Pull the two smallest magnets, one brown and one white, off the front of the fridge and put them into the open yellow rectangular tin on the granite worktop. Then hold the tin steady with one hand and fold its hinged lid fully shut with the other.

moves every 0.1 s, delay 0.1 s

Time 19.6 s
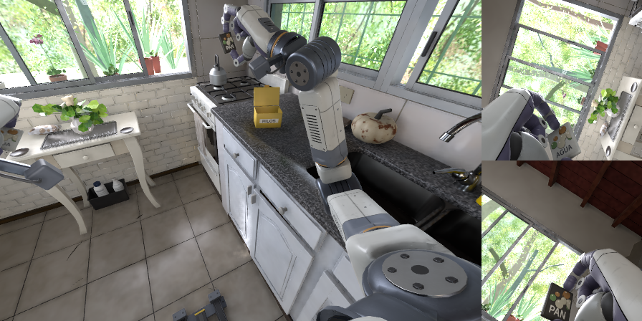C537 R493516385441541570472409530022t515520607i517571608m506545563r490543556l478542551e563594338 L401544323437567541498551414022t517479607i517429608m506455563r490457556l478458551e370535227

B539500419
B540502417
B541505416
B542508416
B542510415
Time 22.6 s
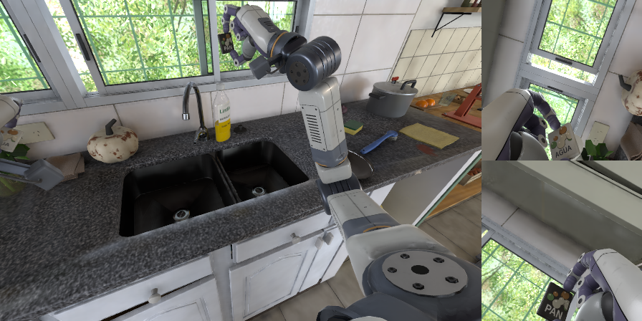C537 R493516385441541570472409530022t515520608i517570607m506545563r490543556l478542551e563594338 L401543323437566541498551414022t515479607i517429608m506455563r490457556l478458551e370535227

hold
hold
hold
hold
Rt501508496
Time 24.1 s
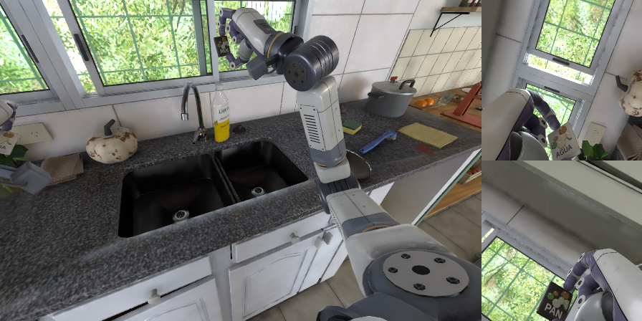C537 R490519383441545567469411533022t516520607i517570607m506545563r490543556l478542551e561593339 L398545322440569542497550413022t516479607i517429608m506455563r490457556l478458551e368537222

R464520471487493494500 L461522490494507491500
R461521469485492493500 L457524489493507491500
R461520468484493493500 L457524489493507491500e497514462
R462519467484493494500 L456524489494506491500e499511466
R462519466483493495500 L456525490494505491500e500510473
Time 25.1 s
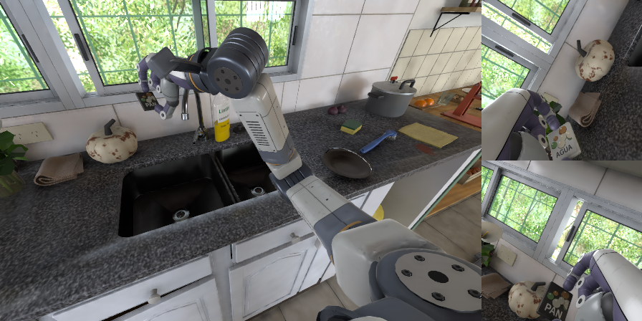C537 R452540349442579519444445562022t516520607i517570607m506545563r490543556l478542551e532587342 L358570313473591532491531405022t516479607i517429608m506455563r490457556l478458551e364550194

R464520465484494496500 L457527490493503491500
R465522465484494496500e474503490 L459528491493504490500
R466522466485494496500e483500494 L462527492494504490500
R470520470487495497500e491496498 L468524493495504490500
R475518474489496498500e494498499 L476520494496504491500
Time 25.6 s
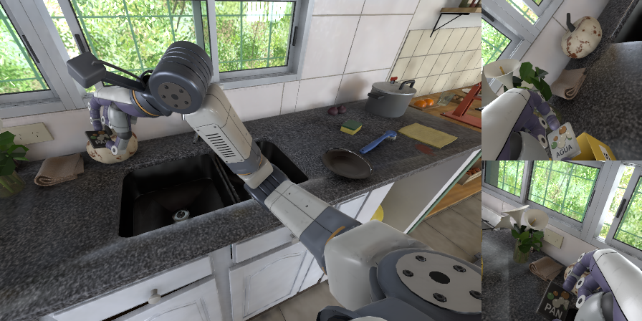C537 R434551331447584489434467567022t516520607i517570607m506545563r490543556l478542551e517588338 L337584308491597523489522403022t516479607i517429608m506455563r490457556l478458551e364554198

R483513481492498499500e496500499 L485514496497503493500
R490508488495498499500e498499500 L492508498499501496500
R495503495 L497503499
R499501499 L500501499500500500500
hold
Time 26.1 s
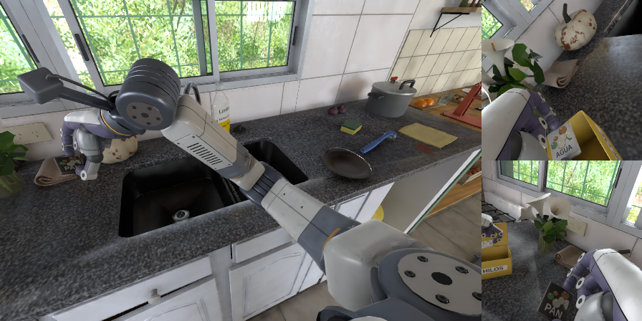C537 R425557321450584476430478568022t516520607i517570607m506545563r490543556l478542551e515587338 L330591306502598519487519403022t516479607i517429608m506455563r490457556l478458551e364557204

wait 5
L500500499
hold
hold
hold
L501505503499501499500
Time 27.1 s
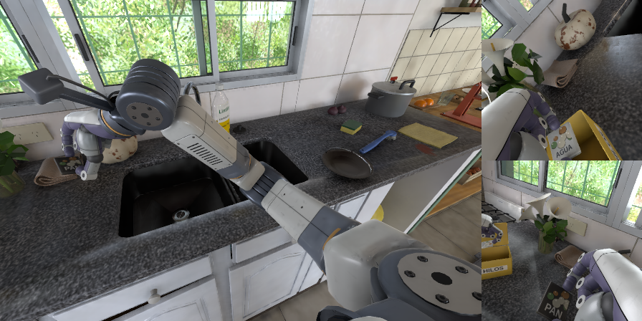C537 R425557322450584476430477568022t516520607i517570607m506545563r490543556l478542551e515587338 L330591306502598519487519403022t516479607i517429608m506455563r490457556l478458551e364557204

L502512506
L502520510500501500500
L502526511
L502528509500501500500
L502529506
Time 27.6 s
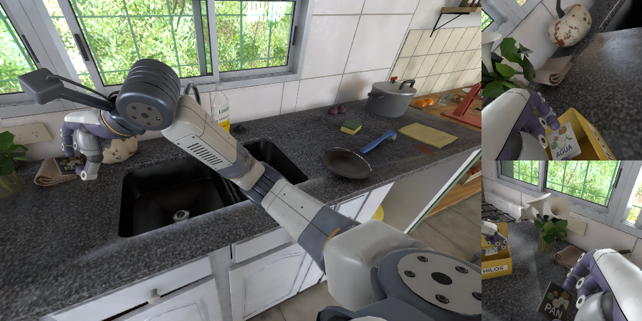C537 R425557322450584476430477568022t516520607i517570607m506545563r490543556l478542551e515587338 L331599309503598518486518403022t516479607i517429608m506455563r490457556l478458551e364560207

L501529503e501508502
L501530501
L500527500
L500525500
L500520500
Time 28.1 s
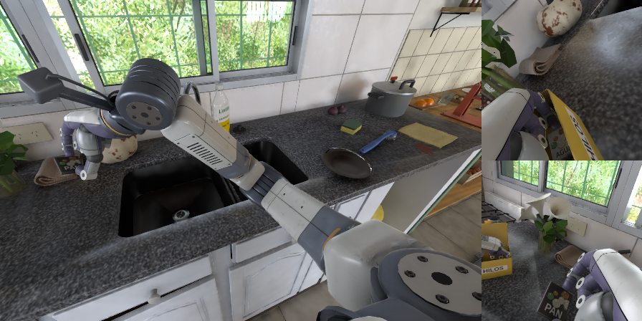C537 R425557322450584476430477568022t516520607i517570607m506545563r490543556l478542551e515587338 L331614311503598518485518403022t516479607i517429608m506455563r490457556l478458551e364565209

L500516500
L500512500
L500509499
hold
hold
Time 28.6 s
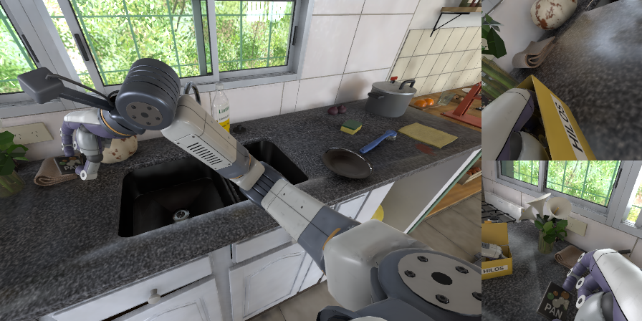C537 R425557322450584476430477568022t516520607i517570607m506545563r490543556l478542551e515587338 L331620311503598518485518403022t516479606i517428608m506455563r490457556l478458551e364568209

hold
Lt500493498i501508497
L500502500t500498499i500503499
Lt500501500i500499500
Lt499504500i500497500
Li500496500
Lt499504501
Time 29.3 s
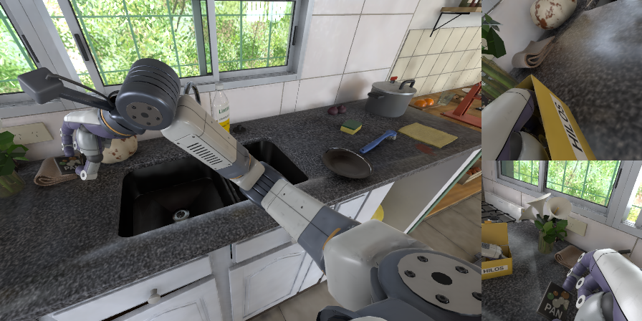C537 R425557322450584476430477568022t516520607i517570607m506545563r490543556l478542551e515587338 L331620311503598518485518403023t516479606i517427608m506455563r490457556l478458551e364568209

Lt500504501
L500497501
L500491501t501504501
L499481501t501502500
Ri501490497 L500470500t500499500
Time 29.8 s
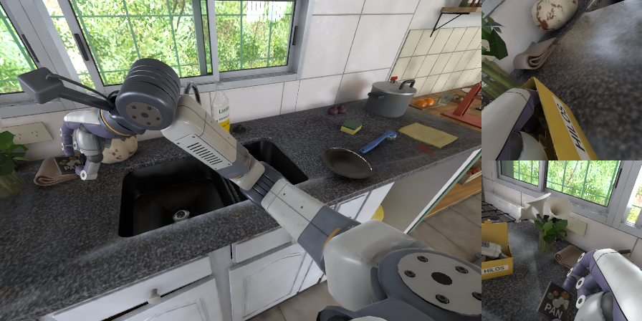C537 R425557322450584476430477568022t516520607i517570607m506545563r490543556l478542551e515587338 L332618310503598518485518403029t516484607i517424608m506455563r490457556l478458551e365568209

L500463499e498483498
L501461500m500501504r500502502l500501501e499482497
L502461502500500499500m500501506r500502506l501502505e500484499
L506464505500500497500m500500506r500500505l501501503e500487503
L517470513501498492500t501500500m500500506r500500503l501502506e500489506
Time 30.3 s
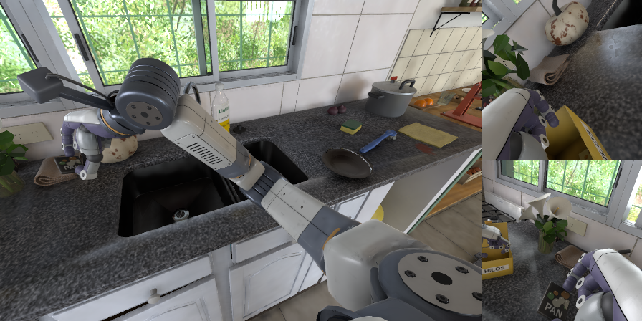C537 R425557322450584476430477568022t516521607i517570608m506545563r490543556l478542551e515587338 L332599311504598518486519403027t515482607i516424608m506456567r490459560l478460554e364561208

L529478522502497487500m500500505r500500502
L537485528503496484500m500500504r500500502
L540489531503495482500r500500502l500500502
L542493532503495482500m500500501r500500502
L543494532503495482500m500500501r500500502e502504514
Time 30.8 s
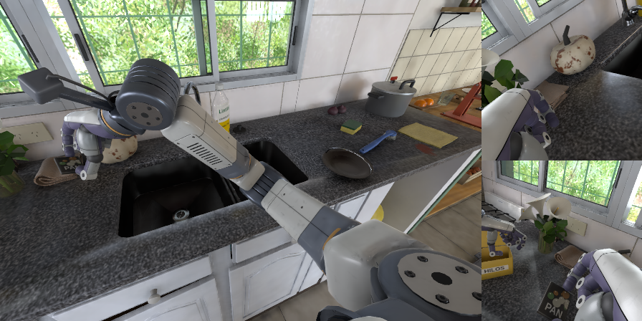C537 R425557322450584476430477568022t516521607i517570608m506545563r490543556l478542551e515587338 L349590323526594523497524403028t516482607i516424608m506456573r490459563l478461559e364558213

L543496532503495482500l501500501e502502515
L542497533503494482500r500500501
L542499533502494482500r500501501
L542499533502494482500
L542499532502494482500
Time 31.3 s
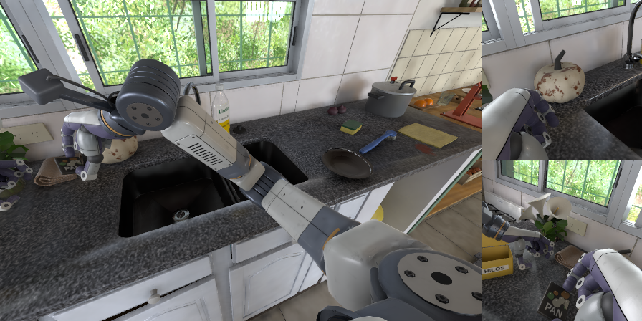C537 R425557322450584476430477568022t516521607i517570608m506545563r490543556l478542551e515587338 L372588340552580530515526405028t516482607i516424608m506456574r490459565l479461560e366561222

L542499533502494482500e506505520
L543498533502494482500
L542498534501494483500
L542499533501494483500
L540498532501493484500e510502526
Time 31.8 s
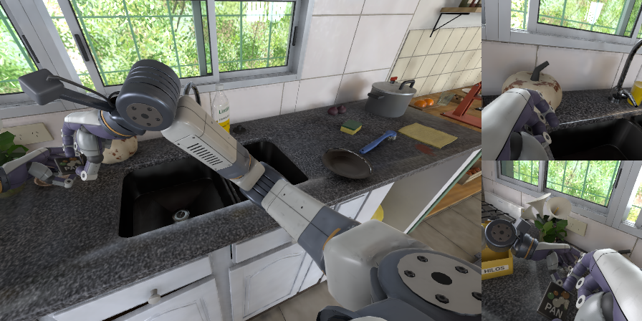C537 R425557322450584476430477568022t516521607i517570608m506545563r490543556l478542551e515587338 L397586359572558539534519408028t516482607i516424608m506456574r490460566l479461560e370565236

L535498529501494485500e510498523
L528497524500495488500e510499522
L519498516500497492500e507499514
L512498510500498495500e505500510
Le502499504
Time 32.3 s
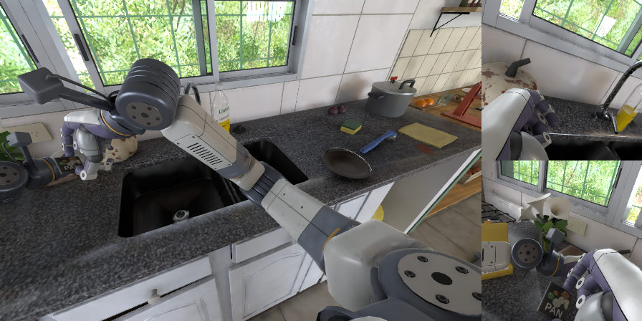C537 R425557322450584476430477568022t516521607i517570608m506545563r490543556l478542551e515587338 L410584369578544544543512411028t516482607i516424608m506456574r490460566l479461560e374564244

hold
hold
L500500500
hold
B500500502
B500500510
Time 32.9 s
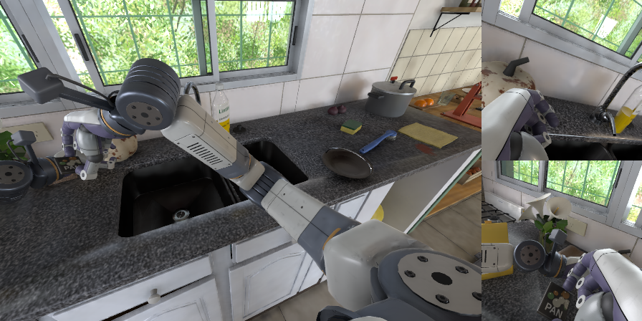C537 R425557322450584476430477568022t516521607i517570608m506545563r490543556l478542551e515587338 L411584370579543544544512411028t516482607i516424608m506456574r490460566l479461560e375564245

B500500520
B500500531
B500500541
B500500551
B500500558
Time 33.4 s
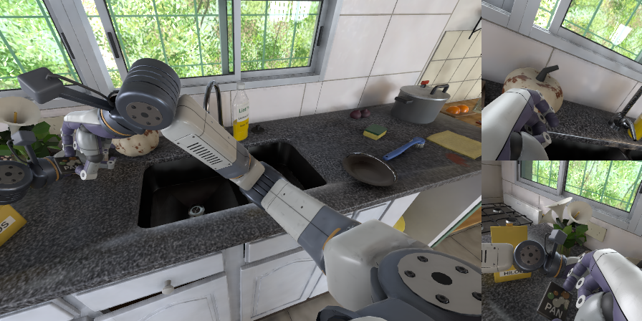C537 R425557322450584476430477567022t516521607i517570608m506545563r490543556l478542551e517587338 L411584370579543544544512411028t516482607i516424608m506456574r490460566l479461560e375564248

B500500564
B500500570
B500500574
B500500577
B500500578
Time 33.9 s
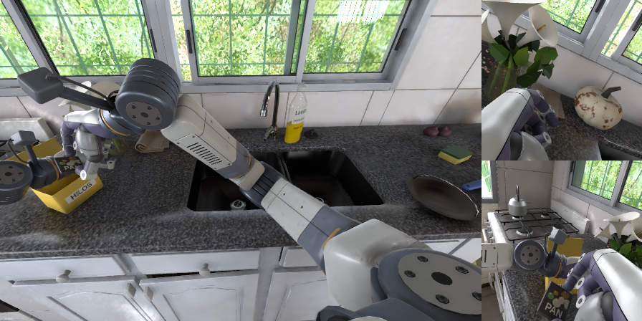C537 R425557322451584476430478567022t516521607i517570608m506545563r490543556l478542551e518587338 L411584370579543545544512411028t516482607i516424608m506456574r490460566l479461560e376564249

B500500579
B500500576
B500500572
B500500567
B500500561
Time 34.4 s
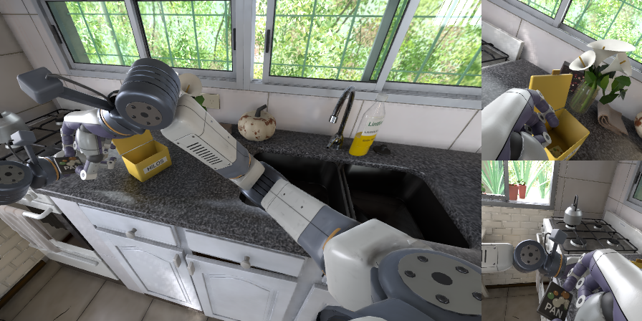C537 R425557322451584476430478567022t516521607i517570608m506545563r490543556l478542551e518587338 L411584370579543545544512411028t516482607i516424608m506456574r490460566l479461560e376564249

B500500554
B500500547
B500500537
B500500526
B500500516
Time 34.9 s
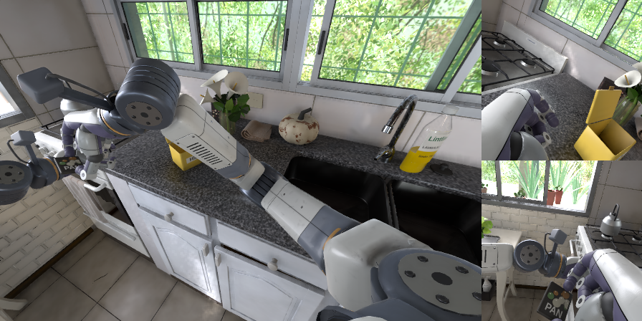C537 R425557322451584476430477567022t516521607i517570608m506545563r490543556l478542551e516587338 L411584370579543544544512411028t516482607i516424608m506456574r490460566l479461560e375564247

hold
hold
R501500501 B500500500
R501501504500502499500
R502503508500504498500
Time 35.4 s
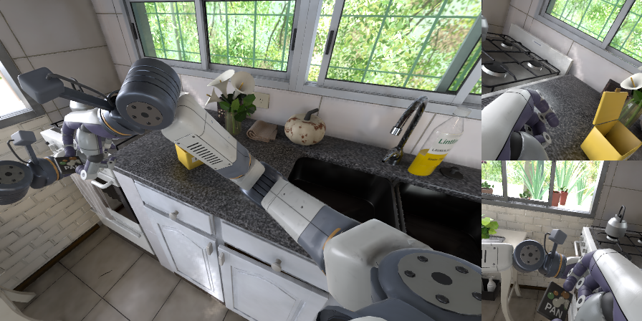C537 R426557322450584476430477568022t516521607i517570608m506545563r490543556l478542551e515587338 L411584370579543544544512411028t516482607i516424608m506456574r490460566l479461560e375564245

R505505516500508497500
R508508526500511496500
R512511537500515495500
R514513544500517494500
R516515547500518494500
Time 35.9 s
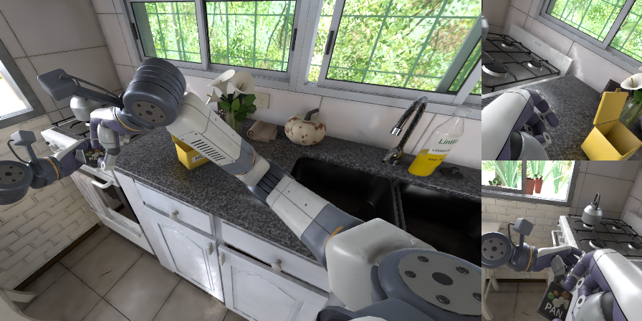C537 R430561335453587485442482580022t516521607i517570608m506545563r490543556l478542551e518586340 L411584370579543544544512411028t516482607i516424608m506456574r490460566l479461560e375564245

R516516549501518494500
R516516550501517495500
R516516550501517495500
R516516550501517495500
R516516551501517495500
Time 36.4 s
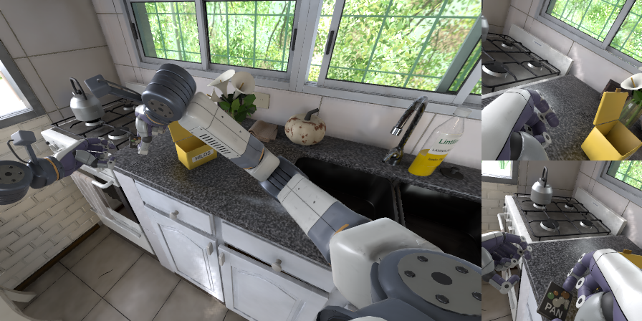C537 R438569360459591499468486594022t516521607i517570608m506545563r490543556l478542551e527586342 L411584370579543544544512411028t516482607i516424608m506456574r490460566l479461560e375564245

R515516550501517495500t499508497i502489496
R515517550502518495500
R514517548502518495500e503493503
R514516546501518494500
R513515543501519493500
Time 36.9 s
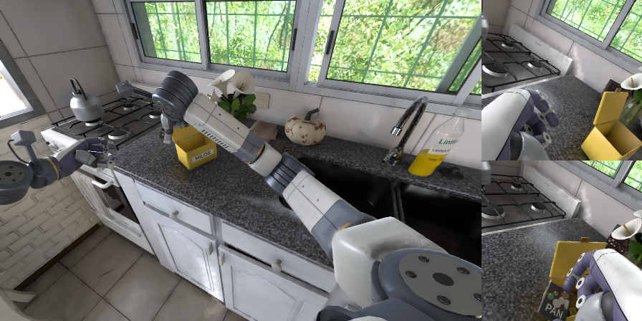C537 R447578386469594512496486599022t515521607i517570608m506545563r490543556l478542551e530584343 L411584370579543544544512411028t516482607i516424608m506456574r490460566l479461560e375564245

R511514539501519493500
R508514534501518493500
R507513531501518493500
R506512529500518492500
R505511526500518492500
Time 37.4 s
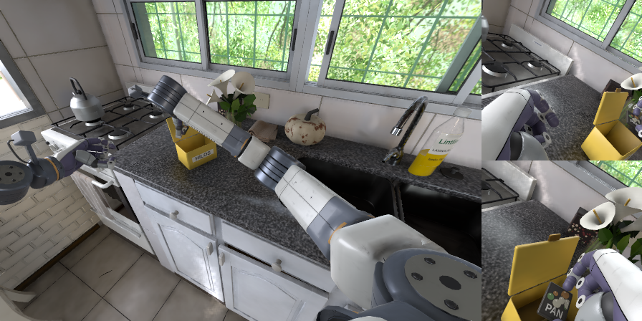C537 R453585405487597520526484595022t515521607i517570608m506545563r490543556l478542551e524579344 L411584370579543544544512411028t516482607i516424608m506456574r490460566l479461560e375564245

R503510522500517492500
R502509518500517492500
R501508515500517492500
R501507512500515492500
R500505508500511494500
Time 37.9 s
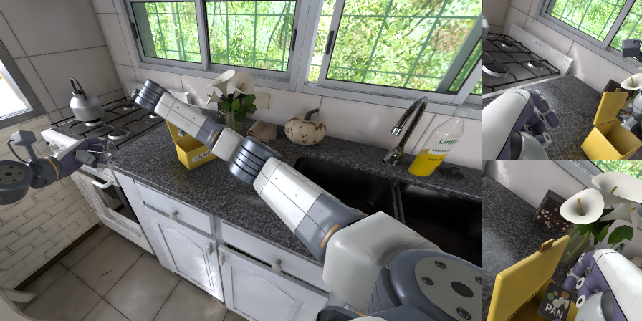C537 R455590415507598520551480583022t515521607i517570608m506545563r490543556l478542551e508570340 L411584370579543544544512411028t516482607i516424608m506456574r490460566l479461560e375564245

R500503505500507496500
R501502503500504498500
R501500501
hold
hold
hold
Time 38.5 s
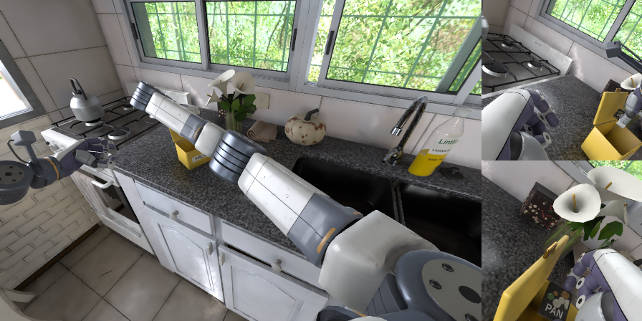C537 R456591417513597518558477578022t515521607i517570608m506545563r490543556l478542551e499563336 L411584370579543544544512411028t516482607i516424608m506456574r490460566l479461560e375564245

hold
Lt500504505i499493503m499499505r500500501
Lt501517512i500476506m498490522r500501512l500501505
Lt501533511i502458502m497456539r497477541l499494528
Lt499544499i505459497m498423530r496434546l494460545
Lt498538488i505473494m499424510r496413525l489422525
Lt496522487i503486494r500431499l491421495
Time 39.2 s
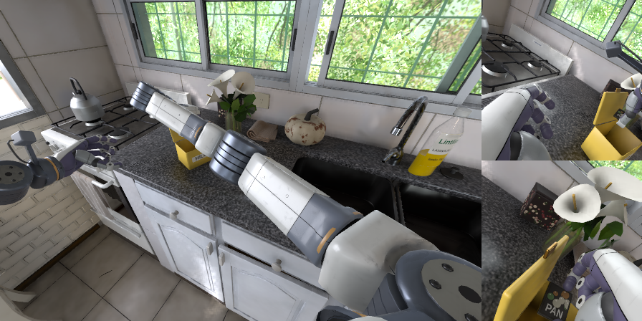C537 R456591417513597519558477578022t515521607i517570608m506545563r490543556l478542551e499564336 L411584370579543544544512411096t517514620i518384613m503417615r487440607l478455590e375564245

Lt499508492i501494497m501483493r502468489l495454482
Lr502490493l501486488
R500501500 Lt501496504i500505505m500506506r501506505l503505505
R501505500 Lt500488510i500512510m500512510r500511509l503509509
R502512501t501508497 Li500512510m500512510r500511509l502509508
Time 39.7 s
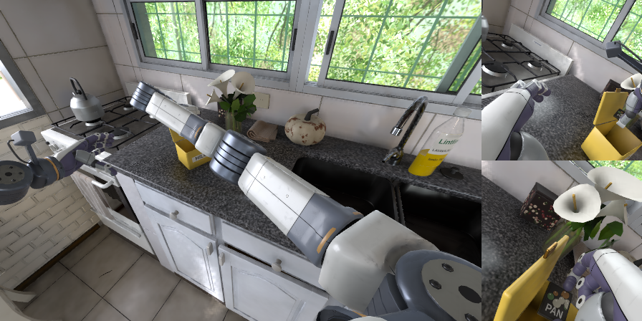C537 R456591417513597519558477578022t515521607i517570608m506545563r490543556l478542551e499564336 L411584370579543544544512411096t515535607i521371608m504371609r488372606l470379589e375564245

R503520501 Lt500489507i500513509m500512508r500510508
R504526501500501500500 Li500506504m500506503r500504503l500503503
R503528501 Lt500496502i500505503m500505503r500504503
R501528501 Lt500497502
R500529500 Lt500501500i500503502m500501501
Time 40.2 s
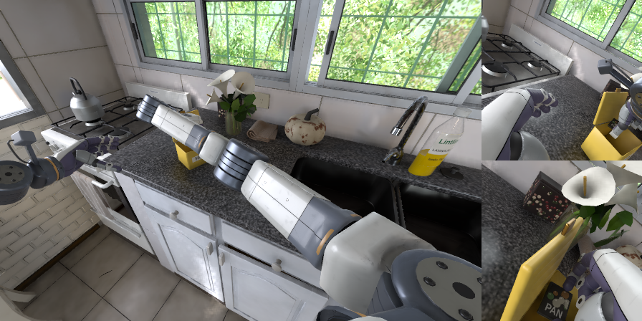C537 R457601418514597519558477578022t516521607i517570608m506545563r490543556l478542551e500570336 L411584370579543544544512411096t515521618i521387620m504386621r488385617l472389598e375564245

R500528500 Lt500499500i500505502m500503501
R500526500 Lt500501500i501500500m501500500
R500522500 Lt500498501i500499499m500499500
R500518499 Lm500499500
R500515500
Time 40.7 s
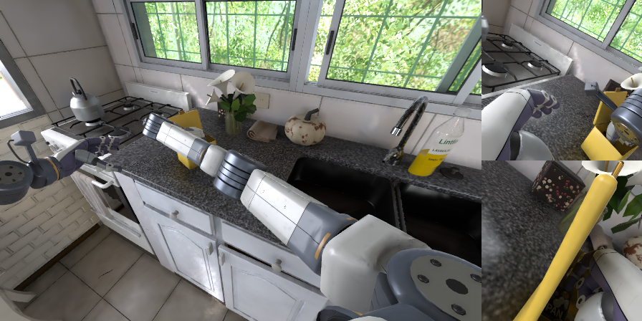C537 R457614418514597518558477578022t516521607i517570608m506545563r490543556l478542551e500575334 L411584370579543544544512411096t515520619i521389621m504388622r488387618l472390598e375564245

R500511500
R500508500
hold
hold
R500502501
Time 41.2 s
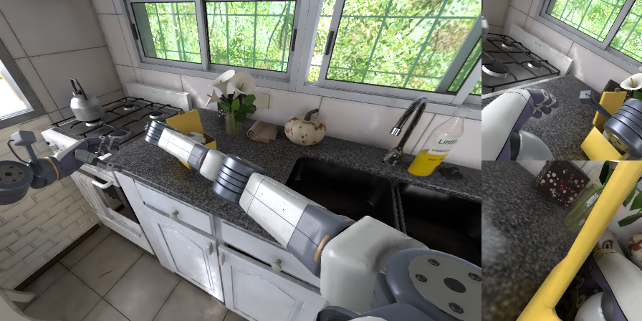C537 R457619418513597519558477578022t516521607i517571608m506545563r490543556l478542551e499577334 L411584370579543544544512411096t515518620i521389621m504388622r488387618l472390598e375564245

hold
hold
Rt500504499i500494498
Rt499500500i500499500
Rt500498500i500502500
Rt499495500i500504500
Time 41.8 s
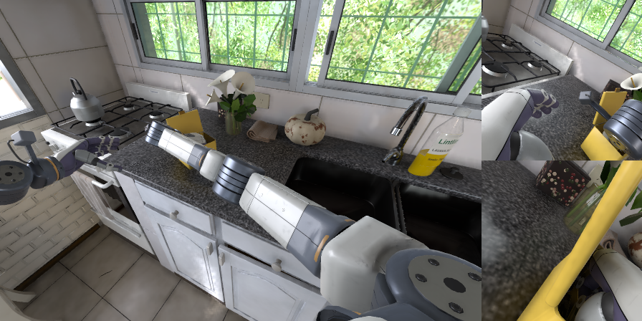C537 R457619418513597518558477578022t516521607i517571609m506545563r490543556l478542551e499577334 L411584370579543544544512411096t515518620i521389621m504388622r488387618l472390598e375564245

Ri500504500
Ri500503500
Rt500498501
hold
R500498500t501498501 L502501502
R500494500 L505504505500499499500
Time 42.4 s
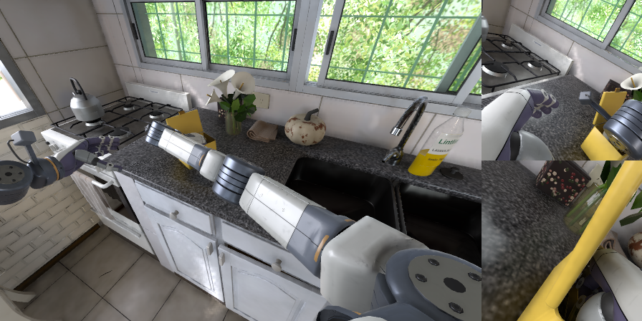C537 R457619418513597518558477578028t515517607i517575609m506545563r490543556l478542551e499577334 L411584370579543544544512411096t515518620i521389621m504388622r488387618l472390598e375564245

R500485501t501500500i500501500m500499502r500499502l500499501 L511508511499498499500
R500475501t500502499i499501499m500499506r500500504l500498504 L518513518499496498500
R500466500t500502499m500498507r500499504l501497504 L524516523499495497500
R501462500m500499507r500498507l501499505e504482507 L527519526499494497500
R500461500m500500505 L527519528498494497500
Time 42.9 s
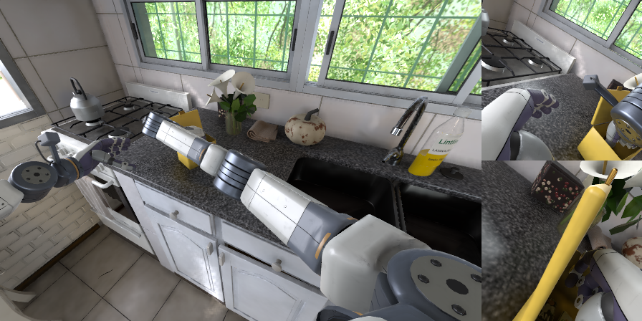C537 R457610418513597519558477578028t516517607i516576608m506543568r490542559l478540554e500574335 L418589377578541548548509413096t515518620i521389621m504388622r488387618l472390598e379564252

R500461500m500501504r500499505l500500503 L527519528498494497500
R500466500 L528520528498493497500
R500475500l500500502 L528520527499493496500
R500485500 L528518527499493497500
L527518526498494497500
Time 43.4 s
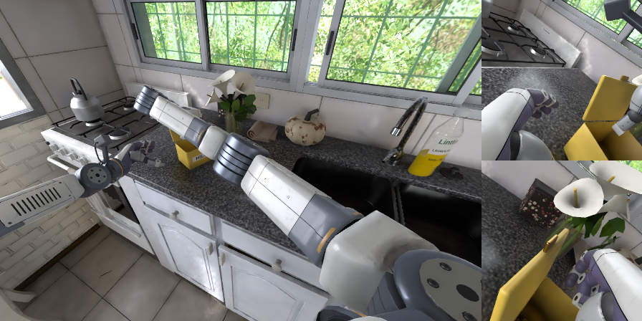C537 R457593418513597518558477578027t516517607i516576608m506544574r490540566l478539558e500565337 L432599391575538555558504419096t515518620i521389621m504388622r488387618l472390598e393560268

Rl501500501 L524514523499495498500
L521513518499497498500
R500500500 L517510515
R500500500 L515508513
L513507511
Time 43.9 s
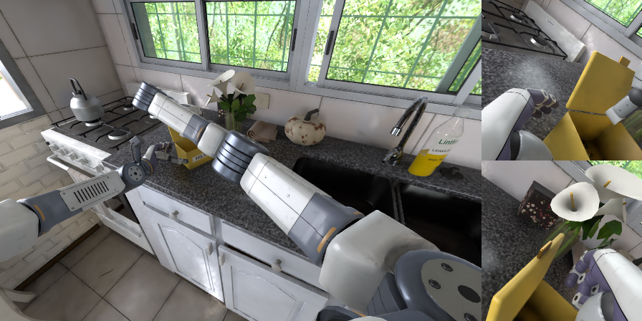C537 R457591418513597518558477578027t516517607i516576608m506544574r490540566l479539560e500564337 L444606401572536559563500423096t515518620i521389621m504388622r488387618l472390598e409563279

L511507509
L508504507
hold
hold
hold
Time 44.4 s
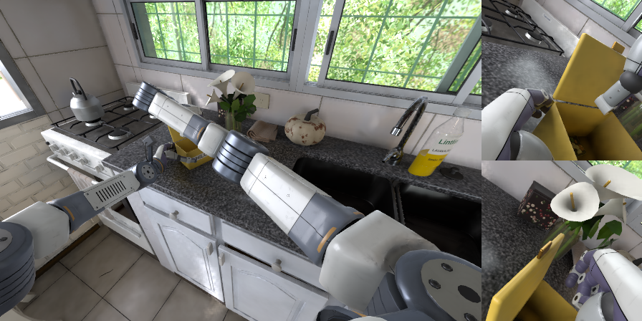C537 R457591418513597518558477578027t516517607i516576608m506544574r490540566l479539560e500564337 L449609406572536559563500422096t515518620i521389621m504388622r488387618l472390598e416568281

hold
R499498500499498500500t500496504i499505505 Lt500496503i500504503m500506503r500506503l500504503
R498494499498495500500t500491512i499514516 Lt500495503
R496488497498490500500t500483516i499523516 Lt500494503i500506503m500506502r500506503l500506504
R494484495497486500500t498480513i500518510 Lt500492503i500507503m500505501r500505501l501506503
R493481494496483500500t501485506 Lt500498501i500502501m500505500r500505500
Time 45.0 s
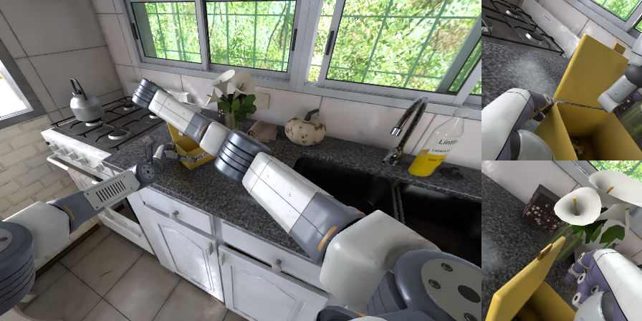C537 R457589417512598517553479582045t516508618i514592623m506544574r490540566l479539560e502564338 L449609406572536559563500423096t515514622i521392623m504393625r488392621l472394601e416568281

R492480494496481500500t500492501 Lm500505500r500505500
R492479495496480499500 Lm500505500r500505500l500498500
R492479495495481499500 Lm500505500r500505500
R493480495495481500500 Lm500505500r500505500
R493483496496481500500 Lm500505500r499505500l500496498
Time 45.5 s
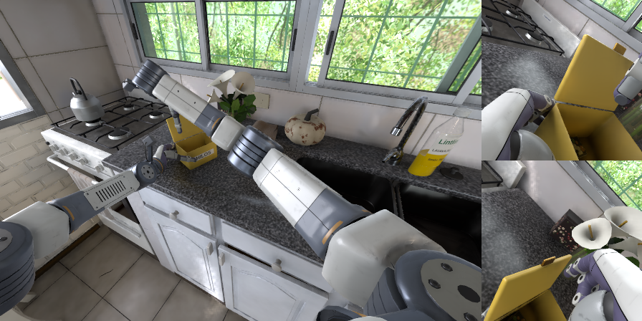C537 R452579414508599513523485596064t515493624i515601625m506544574r490540566l479539560e509564341 L449608406572536559563500423096t515514622i521393624m504401625r488401622l472397603e416568281

R495488499496481500500 Lm500505500r499505500
R496492501496481500500e509495505 Lt500491503i500505502m500502500r499500500l500498499
R498495503495481500500e511495504 Lt500481504i500509503m500503500r501500500l500502501
R498497504495481500500 Lt500474505i500512503m500505500
R499498505495482500500 Lm500506500r501504501
